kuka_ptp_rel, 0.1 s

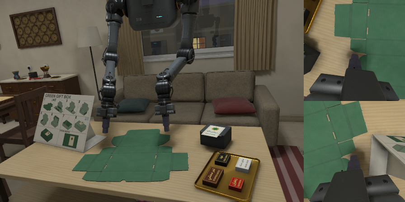R joints 17 7 -30 61 -1 -57 27, 546 -155 90, 35 -7 -94, 4 -100 9, 0. L joints 4 -5 -15 71 26 -55 -7, 494 164 90, 34 10 -94, 5 -99 -9, 0. Torso joints 693. Base. Camera 1462 448 545, -90 -32 -29, -31 95 -10

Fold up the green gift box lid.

R: PTP_REL {A1 -0.04, A2 -0.05, A3 -0.17, A4 -0.10, A5 0.12, A6 0.10, A7 0.07}
R: GRIP(0.3)
L: PTP_REL {A1 -0.04, A2 0.06, A3 -0.04, A4 -0.04, A5 -0.09, A6 0.04, A7 0.14}
SET_torso({t1 -8.8})
